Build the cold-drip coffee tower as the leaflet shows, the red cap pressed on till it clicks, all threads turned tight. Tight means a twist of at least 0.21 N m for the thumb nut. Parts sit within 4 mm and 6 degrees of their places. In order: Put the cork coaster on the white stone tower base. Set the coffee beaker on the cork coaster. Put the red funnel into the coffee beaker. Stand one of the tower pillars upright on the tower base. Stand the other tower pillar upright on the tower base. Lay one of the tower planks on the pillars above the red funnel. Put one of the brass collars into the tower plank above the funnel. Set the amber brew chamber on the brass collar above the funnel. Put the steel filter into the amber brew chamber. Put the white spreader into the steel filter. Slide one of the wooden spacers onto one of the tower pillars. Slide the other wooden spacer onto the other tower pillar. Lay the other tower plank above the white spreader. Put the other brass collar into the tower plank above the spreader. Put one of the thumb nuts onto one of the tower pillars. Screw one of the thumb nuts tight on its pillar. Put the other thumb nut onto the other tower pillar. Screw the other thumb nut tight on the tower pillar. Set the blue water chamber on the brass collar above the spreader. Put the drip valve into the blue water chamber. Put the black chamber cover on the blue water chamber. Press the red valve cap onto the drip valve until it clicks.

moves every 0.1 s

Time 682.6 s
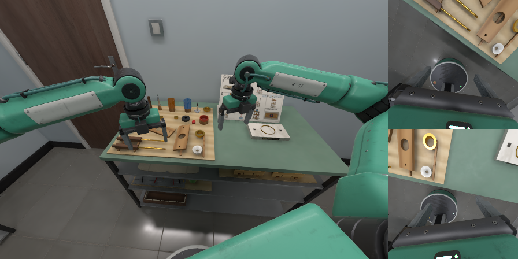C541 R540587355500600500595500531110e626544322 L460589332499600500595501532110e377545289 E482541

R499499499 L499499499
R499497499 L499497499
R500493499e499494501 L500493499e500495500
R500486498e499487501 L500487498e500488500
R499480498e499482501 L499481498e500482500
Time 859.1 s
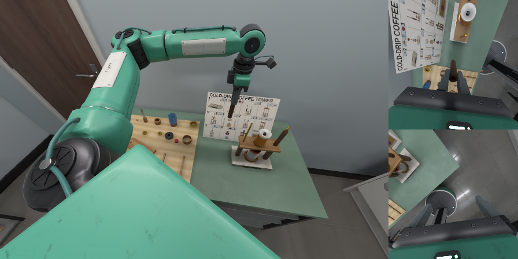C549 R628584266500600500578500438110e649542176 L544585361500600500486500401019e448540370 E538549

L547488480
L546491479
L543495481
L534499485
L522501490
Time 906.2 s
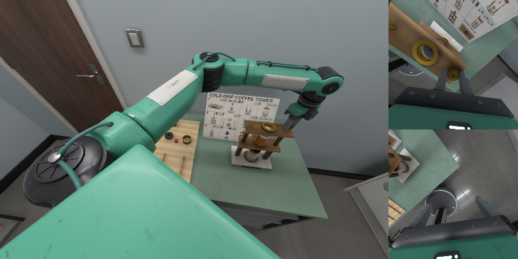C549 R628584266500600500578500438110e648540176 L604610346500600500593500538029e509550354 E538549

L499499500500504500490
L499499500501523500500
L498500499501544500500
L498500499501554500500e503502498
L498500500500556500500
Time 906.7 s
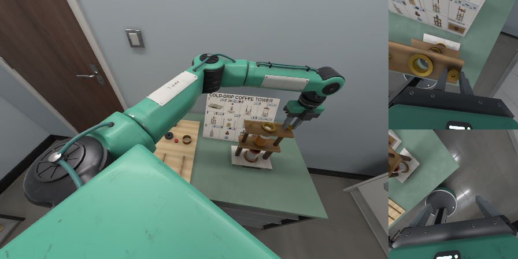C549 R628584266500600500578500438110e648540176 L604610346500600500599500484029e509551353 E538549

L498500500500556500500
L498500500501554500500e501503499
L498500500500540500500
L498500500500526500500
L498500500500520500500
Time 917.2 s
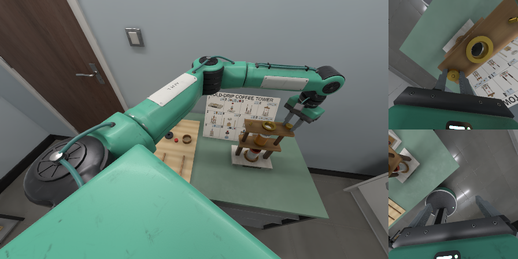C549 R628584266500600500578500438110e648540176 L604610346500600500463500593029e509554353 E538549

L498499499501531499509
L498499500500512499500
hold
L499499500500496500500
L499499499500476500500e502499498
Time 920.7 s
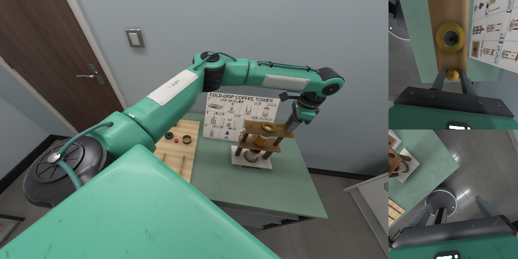C549 R628584266500600500578500438110e648540176 L604610346500600500535500594038e510550353 E538549

hold
L498499500500500500462
hold
hold
hold
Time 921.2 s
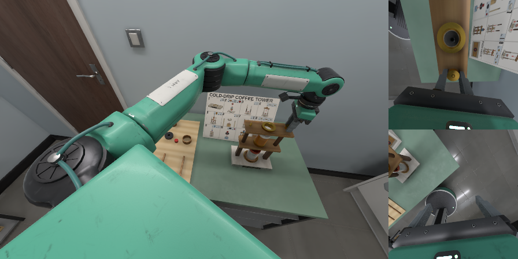C549 R628584266500600500578500438110e648540176 L604611346500600500535500594029e510550353 E538549

L498499500500504500500
L498499500500523500500
L498499500500544499500e503502499
L498499500500554500500
L499499500500556500500
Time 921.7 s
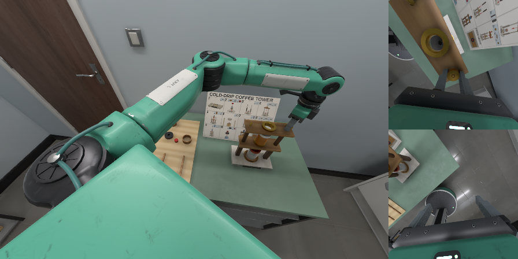C549 R628583266500600500578500438110e648540176 L604610346500600500578500563029e509550353 E538549

L499499500500556500500e503503498
L498499500500556500500
L498499500501556499500
L498499500501557499500e503501499
L498499500500557500500
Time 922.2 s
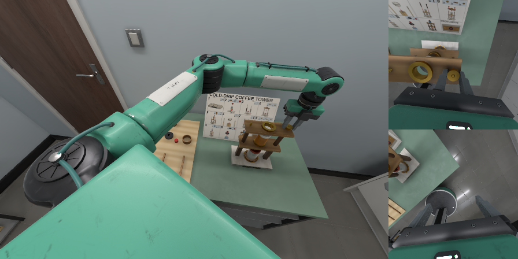C549 R628584266500600500578500438110e648540176 L604610346500600500593500464029e509552354 E538549

L498499500500553500500
L498499499501540500500
L498499499501527500500e503500498
L498499500500520500500
L498499500500518500500
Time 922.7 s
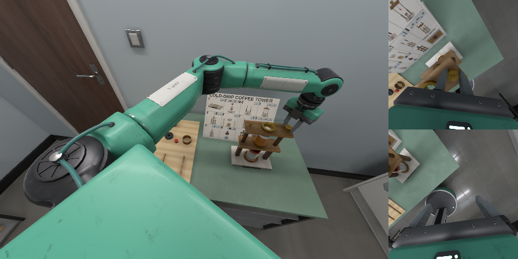C549 R628584266500600500578500438110e648540176 L604611346500600500550500413029e509553354 E538549

L498499500501518500500
L499499500501521500500
L499499500500534500500e502501498
Re501503501 L498499500501548500500
L498499500501554499500e501499499
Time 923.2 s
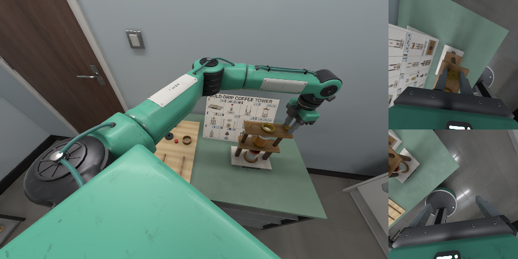C549 R628585266500600500578500438110e648541176 L604612346500600500496500400029e509554353 E538549

L498499500501556499500
L499499501501556500500
L499499500501557500500e502503498
L498499500501557499500
L498499500501555499500e501500499
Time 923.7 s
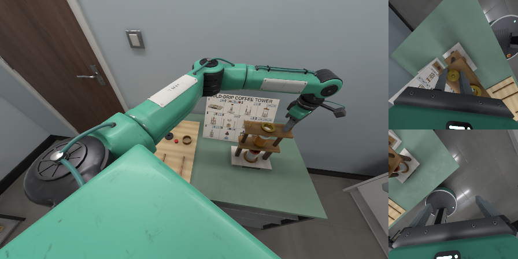C549 R628585266500600500578500438110e648541176 L604612346500600500412499453029e509555353 E538549

L498499500501555499500
L499500500501557499500
Re500499502 L499500500500556499500e502501499
L499500500500556499500
L498500500501556499500
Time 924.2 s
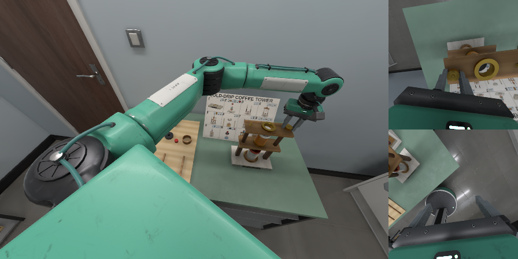C549 R628584266500600500578500438110e648540176 L604611346500600500415500552029e510554353 E538549

L498500500501556499500e500501500
Re501502501 L499500500500556499500
L499500500500553500510e502502498
L498499499500533500509
L499499500500512500500
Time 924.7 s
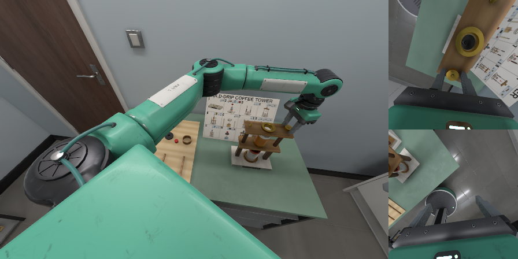C549 R628585266500600500578500438110e648541176 L604612346500600500486500599039e509555354 E538549

hold
L498499500500496499500
L498499499500477499500
Re500501502 L498499499500456500500e503499498
L499499499500446500500
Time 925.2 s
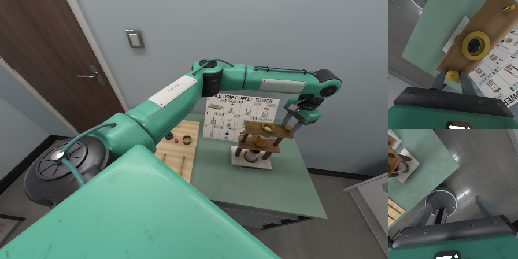C549 R628585266500600500578500438110e648541176 L604612346500600500459500591038e509555354 E538549

L499498500500443500500
L498498500499443500500e501499499
L498499500499444500500
L498499500500444500500
L498500499500444500500e503501498
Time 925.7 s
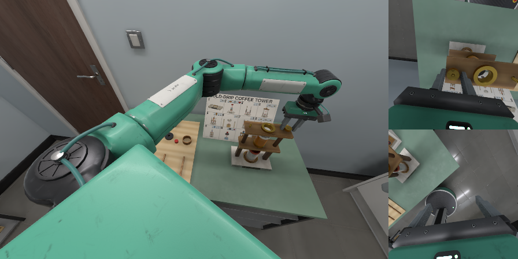C549 R628585266500600500578500438110e648541176 L604612346500600500401500510038e509556354 E538549

L499499500500444500500
L499499500499443500500e503499498
L498499500499444500500
L498498500500444500500
L498499499500444500500e503499498
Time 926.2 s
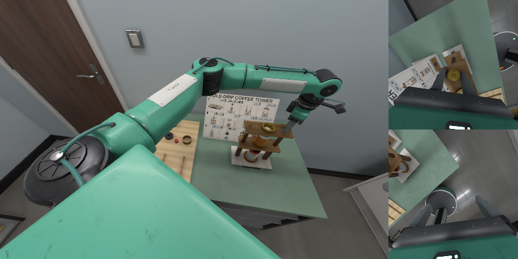C549 R628585266500600500578500438110e648540176 L604612346500600500441500419038e509554354 E538549

L499499499499444500500
L499499500499444500500
L498499500499443500500e504498498
L498499500500444500500
L498498500500444500500
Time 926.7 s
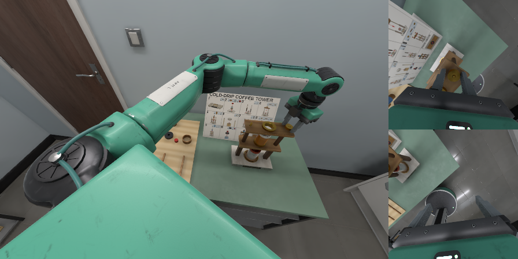C549 R628583266500600500578500438110e648540176 L604610346500600500540500409038e509551353 E538549

L498498499499444500500
L498499500499444500500e504498498
L498500500500444500500
L498499499500444500500
L498499499500444500500
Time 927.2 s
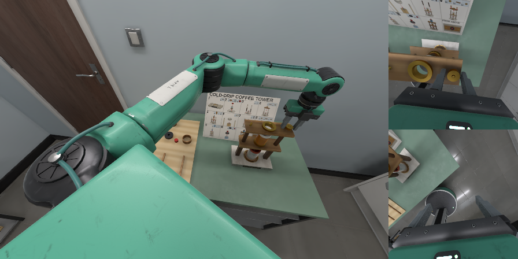C549 R628583266500600500578500438110e648540176 L604610346500600500599500489038e509551353 E538549

L499499500499444500500e504500498
L499499500499444500500
L498499500500443500500e501499499
L498500499500444500500
L498499500500448500500e503497498
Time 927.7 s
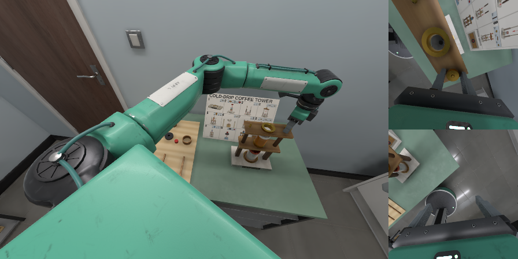C549 R628585266500600500578500438110e648541176 L604612346500600500560500580038e509553353 E538549

L498500500500467500500
hold
hold
hold
L498499500500500500462
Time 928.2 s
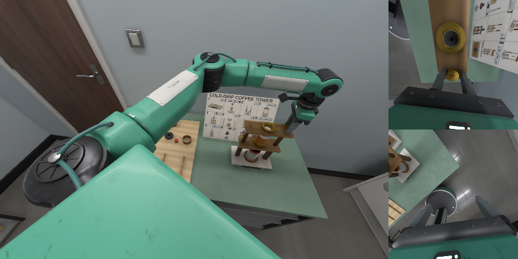C549 R628584266500600500578500438110e648540176 L604611346500600500535500594038e509551353 E538549

hold
hold
hold
L499499499500504499500
L499499499500523499500
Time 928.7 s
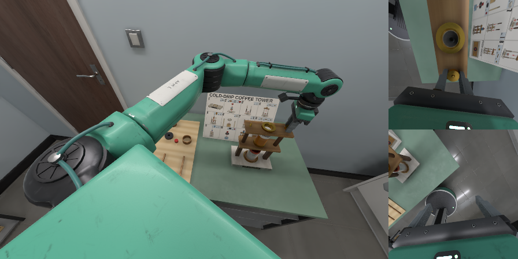C549 R628584266500600500578500438110e648540176 L604611346500600500540500592029e509551353 E538549

L498499500500544500500
L498499500500554500500e504502498
L499499500500553500500
L499499500501541500500
L498499500500527500500
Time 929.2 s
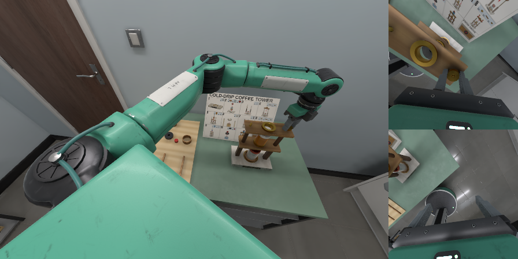C549 R628584266500600500578500438110e648540176 L604611346500600500595500531029e510552353 E538549

L498499500500520500500
L498499500500519499500
L498499499500519500500e503499498
L498499499500521500500
L498499500500534500500
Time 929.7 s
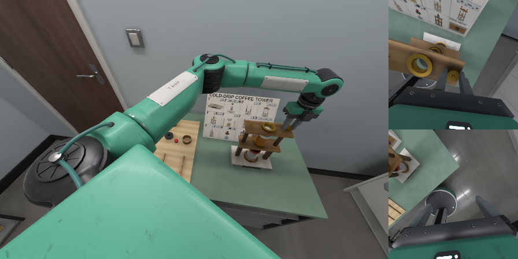C549 R628584266500600500578500438110e648540176 L604611346500600500600500498029e509552353 E538549

L498499500500547500500
L498499500501554500500e503500498
L498499500501556499500
L498499500500557500500
L498499500500556500500e504502498
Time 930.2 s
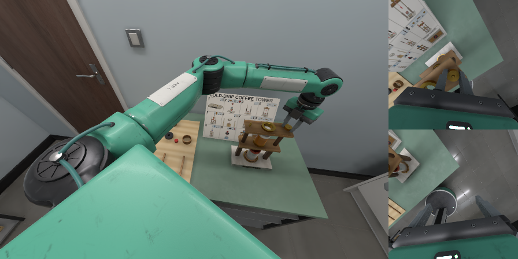C549 R628584266500600500578500438110e648540176 L604611346500600500546500411029e509553354 E538549

L499499500501556500500
L499499500501556500500
L498499499501556500500e504503498
L498499500500556500500
L498499500500556500500e502499498
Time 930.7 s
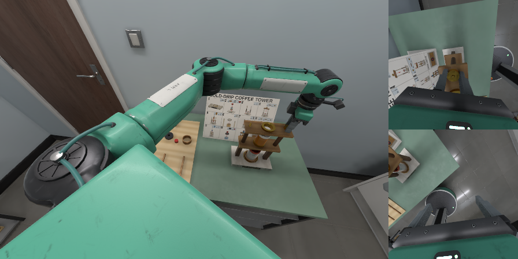C549 R628584266500600500578500438110e648540176 L604612346500600500447500415029e509554354 E538549

L498499500500556499500
L498499500501556499500
L498499500501556500500e503501498
L499499500501557500500
L499499500500556499500
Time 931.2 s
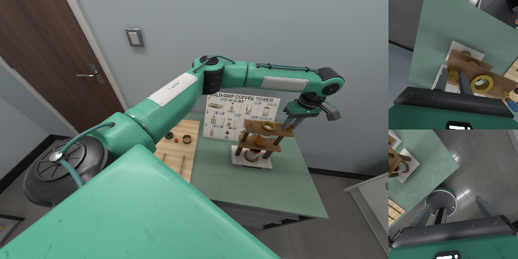C549 R628583266500600500578500438110e648540176 L604610346500600500400500503029e509553353 E538549

L498499500500556499500e503501499
L498499500500556499500
L498499500501556499500
L499499499501557499500e502502499
L499499499501556500500
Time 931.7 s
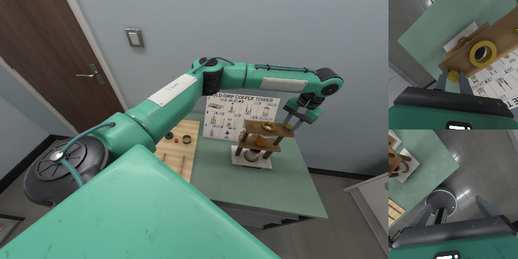C549 R628584266500600500578500438110e648541176 L604612346500600500452500588029e509555354 E538549

L498499500500552500510
L498499500500533500500
Le502499498
L498499499500502500500
L498499500500497500500
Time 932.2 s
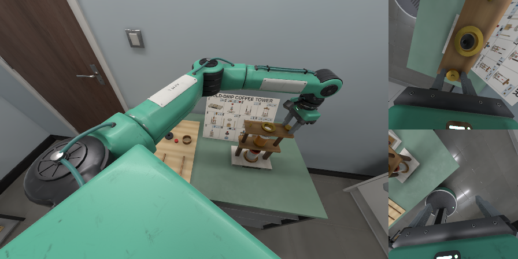C549 R628584266499600500578500438110e648540176 L604612346500600500489500599039e509555354 E538549

L499499500500477500500
L499499500500456500500e502501498
L498499499500446500500
L498499500500444500500e501500499
L498499500500443500500
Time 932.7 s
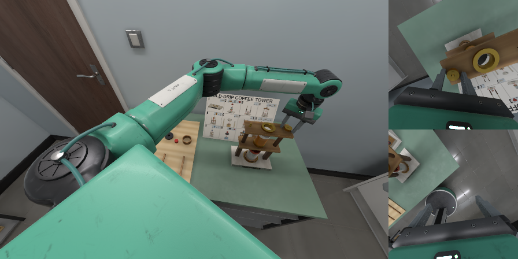C549 R628585266500600500578500438110e648541176 L604612346500600500418500558039e509556354 E538549

Re500499502 L498499500500444500500e502498498
L498500499499444500500
L499498500500443500500
L499498500500444500500e502500498
L498499499500445500500
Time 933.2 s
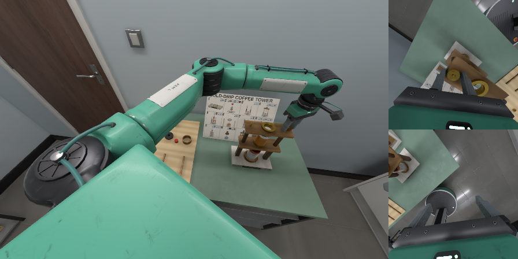C549 R628584266500600500578500438110e648540176 L604611346500600500409500458039e509554353 E538549

L498499500500444500500e503499498
L498499500499444500500
L499498500499444500500e503498498
L499499500500444500500
L498499499500445500500
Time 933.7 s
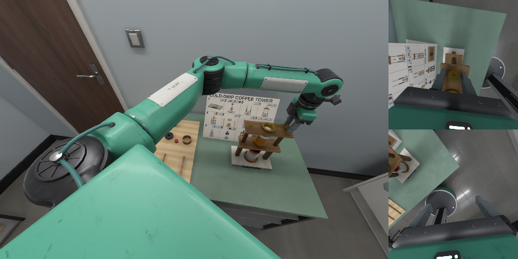C549 R628584266500600500578500438110e648540176 L604612346500600500489500401039e510553353 E538549

L498500499500444500500e503501498
L498499500500443500500
L499499500499444500500
L498499500499444500500e501500499
L498499500500445500500
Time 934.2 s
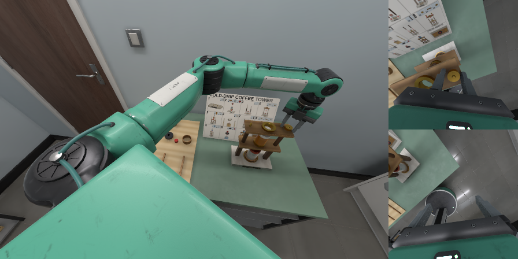C549 R628584266500600500578500438110e648540176 L604612346500600500581500441039e509553353 E538549

L498499499500444500500e503498498
L498500499500444500500
L499498500500444500500
L499497500500444499500e503499499
L498499499500445500500
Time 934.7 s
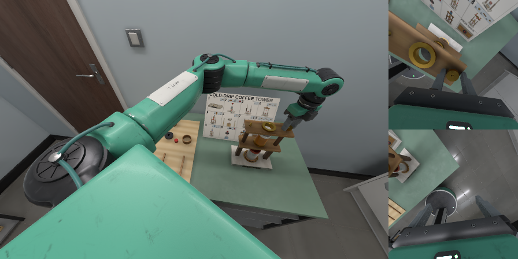C549 R628584266500600500578500438110e648540176 L604611346500600500592500539039e509552353 E538549

L497499500499444500500e501497499
L498500500499444500500
L499499500500448500500
L499499499500467500500
hold
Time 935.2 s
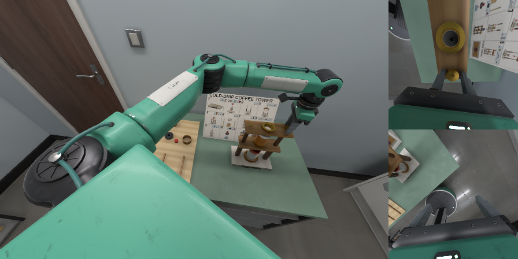C549 R628584266500600500578500438110e648540176 L604612346500600500535500594039e510552353 E538549

hold
L498499500
L498499500500500500462
hold
hold
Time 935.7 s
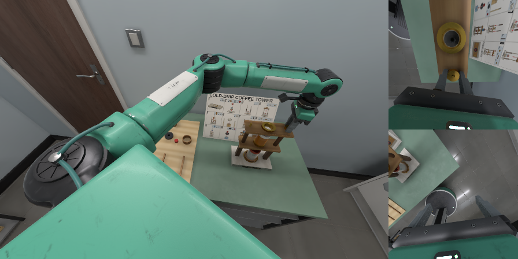C549 R628584266500600500578500438110e648540176 L604612346500600500534500594028e509552353 E538549

hold
L499499500500504499500
L499499500500523499500
L499499500501544499500e501501499
L498499500501554499500
